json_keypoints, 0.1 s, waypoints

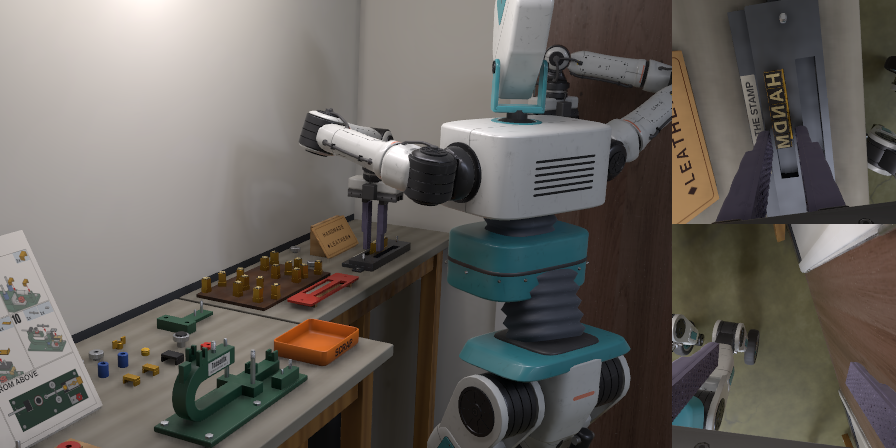R 280 -340 241, 0 0 -100, 0 -100 0, 128. L 499 22 36, 0 0 -100, -89 -46 0, 24. Base. Camera -1238 1364 632, 79 -56 -24, -57 -82 2
{"right": {"points": [280.3, -339.9, 360.5, 280.4, -265.9, 240.5, 280.3, -413.9, 240.5]}, "left": {"points": [498.6, 21.2, 155.5, 479.1, 11.5, 35.5, 518.1, 31.9, 35.5]}, "base": [0.0, 0.0, 0.000]}

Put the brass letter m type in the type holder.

{"right": {"points": [280.4, -339.9, 360.6, 280.6, -266.0, 240.6, 280.4, -414.0, 240.6]}, "left": {"points": [498.0, 22.2, 156.3, 481.1, 13.0, 36.3, 515.7, 31.1, 36.4]}, "base": [0.0, 0.0, 0.001]}
